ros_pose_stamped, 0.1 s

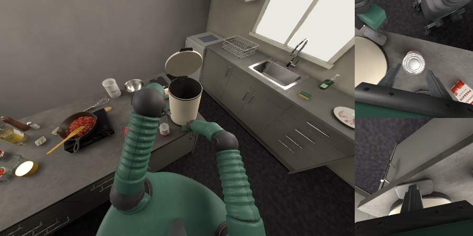R 601 150 930, 36 23 -91, -54 84 0, 0. L 501 312 1086, 1 0 -100, -79 61 -1, 63. Base. Head 23 54. Camera 98 29 1808, 54 23 -81, 39 -92 0
right_pose: {position: {x: 0.6012, y: 0.1499, z: 0.9299}, orientation: {x: -0.274, y: 0.937, z: 0.060, w: 0.208}}
right_gripper: {position: 0.0000}
left_pose: {position: {x: 0.5010, y: 0.3120, z: 1.0863}, orientation: {x: -0.443, y: 0.896, z: -0.002, w: 0.003}}
left_gripper: {position: 0.0634}
base: {forward: 0.0000, left: 0.0000, turn_left: 0.000}
head: {pan: 0.400, tilt: 0.950}

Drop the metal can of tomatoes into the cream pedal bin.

right_pose: {position: {x: 0.6014, y: 0.1503, z: 0.9224}, orientation: {x: -0.274, y: 0.938, z: 0.059, w: 0.205}}
left_pose: {position: {x: 0.5026, y: 0.3130, z: 1.0847}, orientation: {x: -0.444, y: 0.896, z: -0.002, w: 0.002}}
left_gripper: {position: 0.0962}
base: {forward: -0.0001, left: 0.0000, turn_left: 0.000}
